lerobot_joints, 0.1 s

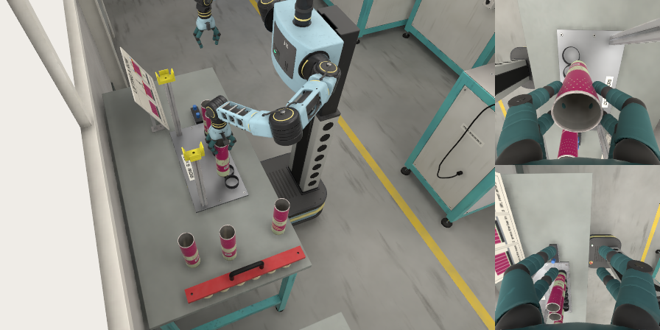R joints 71 107 -73 129 -86 86 22, 314 -417 1071, 0 0 -100, -100 0 0, 59, tips 19 -38 131, 19 38 131, -19 38 131, -19 -38 131. L joints 96 42 -113 108 -92 71 67, 438 151 978, 0 0 -100, 100 1 0, 40, tips 19 28 130, 19 -29 131, -19 -26 130, -19 26 130. Torso joints 798. Base. Camera 653 1019 2079, -21 -55 -81, -94 35 0
{"right_j1.pos": 71.3, "right_j2.pos": 107.3, "right_j3.pos": -72.8, "right_j4.pos": 129.0, "right_j5.pos": -86.2, "right_j6.pos": 85.9, "right_j7.pos": 22.2, "right_grip.pos": 53, "right_thumb_x.pos": 18.6, "right_thumb_y.pos": -37.7, "right_thumb_z.pos": 131.1, "right_index_x.pos": 18.6, "right_index_y.pos": 37.8, "right_index_z.pos": 131.3, "right_middle_x.pos": -18.6, "right_middle_y.pos": 37.8, "right_middle_z.pos": 131.3, "right_ring_x.pos": -18.6, "right_ring_y.pos": -37.9, "right_ring_z.pos": 131.3, "left_j1.pos": 96.3, "left_j2.pos": 42.1, "left_j3.pos": -112.9, "left_j4.pos": 108.4, "left_j5.pos": -91.7, "left_j6.pos": 70.9, "left_j7.pos": 66.5, "left_grip.pos": 36, "left_thumb_x.pos": 19.0, "left_thumb_y.pos": 27.9, "left_thumb_z.pos": 130.0, "left_index_x.pos": 18.6, "left_index_y.pos": -28.5, "left_index_z.pos": 130.8, "left_middle_x.pos": -18.6, "left_middle_y.pos": -26.4, "left_middle_z.pos": 130.4, "left_ring_x.pos": -18.6, "left_ring_y.pos": 25.9, "left_ring_z.pos": 130.4, "t1.pos": 798.0, "forward.pos": 0.0, "left.pos": 0.0, "turn_left.pos": 0.0}

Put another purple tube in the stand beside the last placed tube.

{"right_j1.pos": 71.2, "right_j2.pos": 107.3, "right_j3.pos": -72.8, "right_j4.pos": 128.9, "right_j5.pos": -86.2, "right_j6.pos": 85.9, "right_j7.pos": 22.2, "right_grip.pos": 53, "right_thumb_x.pos": 18.6, "right_thumb_y.pos": -37.6, "right_thumb_z.pos": 131.1, "right_index_x.pos": 18.6, "right_index_y.pos": 37.8, "right_index_z.pos": 131.3, "right_middle_x.pos": -18.6, "right_middle_y.pos": 37.8, "right_middle_z.pos": 131.3, "right_ring_x.pos": -18.6, "right_ring_y.pos": -38.3, "right_ring_z.pos": 130.8, "left_j1.pos": 94.5, "left_j2.pos": 31.6, "left_j3.pos": -110.3, "left_j4.pos": 106.0, "left_j5.pos": -91.3, "left_j6.pos": 71.4, "left_j7.pos": 74.7, "left_grip.pos": 22, "left_thumb_x.pos": 18.7, "left_thumb_y.pos": 12.2, "left_thumb_z.pos": 125.9, "left_index_x.pos": 18.6, "left_index_y.pos": -2.5, "left_index_z.pos": 122.8, "left_middle_x.pos": -18.6, "left_middle_y.pos": -3.7, "left_middle_z.pos": 122.8, "left_ring_x.pos": -18.6, "left_ring_y.pos": 3.8, "left_ring_z.pos": 123.3, "t1.pos": 798.1, "forward.pos": -0.1, "left.pos": 0.0, "turn_left.pos": 0.0}
